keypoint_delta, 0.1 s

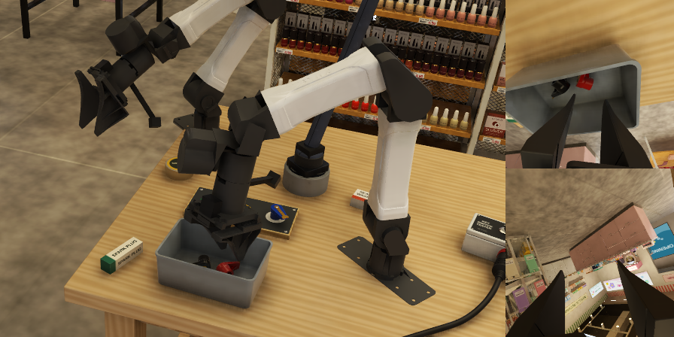R -281 734 1326, -63 48 -61, 57 -24 -78, 75. L 31 759 973, -14 97 -17, 71 -2 -70, 40. Camera 828, 4 52 85, 100 -9 0

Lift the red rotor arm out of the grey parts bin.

L500504500499500500500500501
